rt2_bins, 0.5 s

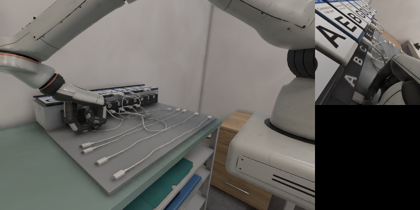R 613 254 8, -2 -12 -99, -7 -99 12, 0, tips 24 56 152, 27 75 154, 9 62 94, -14 59 84, -30 58 76. Base. Camera 123 486 254, 62 -74 -27, -76 -65 5

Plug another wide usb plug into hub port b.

0 128 128 137 128 128 128 255 128 128 128 128 128 128 128 128 131 128 128 131 127 127 130 128 128 128
